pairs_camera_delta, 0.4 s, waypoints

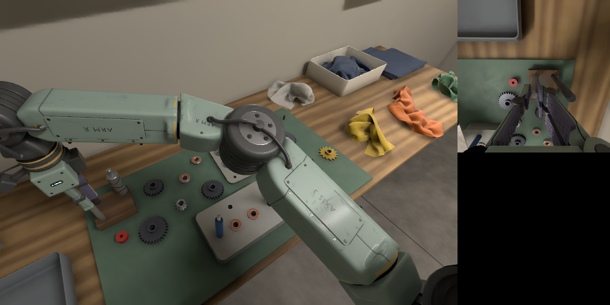R -323 107 502, -1 66 75, -54 -63 55, 12. Base. Camera 1421, 1 -66 -75

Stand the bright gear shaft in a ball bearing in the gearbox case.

position x=+15 y=-33 z=-41 rotation rx=+0.0 ry=-0.1 rz=+0.1 grip=-12 | base forward=+0 left=+0 turn_left=+0.0
